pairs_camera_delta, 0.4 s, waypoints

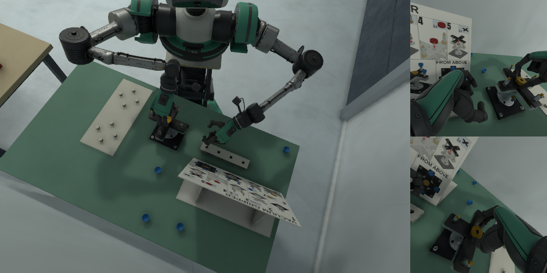R -156 -74 943, -7 38 92, -40 84 -38, 27, tips 13 26 124, 23 67 125, 5 68 125, -10 43 56, -22 42 51. L 0 -20 957, -76 -5 65, 38 -85 37, 24, tips 16 -20 107, 17 -74 107, 7 -44 74, -9 -40 66, -21 -39 59. Base. Camera 1004, 8 -37 -92

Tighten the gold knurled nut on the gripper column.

R: position x=-2 y=+0 z=-1 rotation rx=-0.4 ry=+3.1 rz=+9.0 grip=-15 thumb thumb_x=+6 thumb_y=+37 thumb_z=-16 index index_x=-3 index_y=-18 index_z=-6 middle middle_x=+0 middle_y=-17 middle_z=-7 ring ring_x=+0 ring_y=+0 ring_z=+1 little little_x=+1 little_y=+0 little_z=+0 | L: position x=-1 y=+0 z=+0 thumb thumb_x=+1 thumb_y=+1 thumb_z=+0 middle middle_x=+0 middle_y=+0 middle_z=+0 ring ring_x=+0 ring_y=+0 ring_z=-1 little little_x=+0 little_y=+0 little_z=+0 | base forward=+0 left=+0 turn_left=+0.0
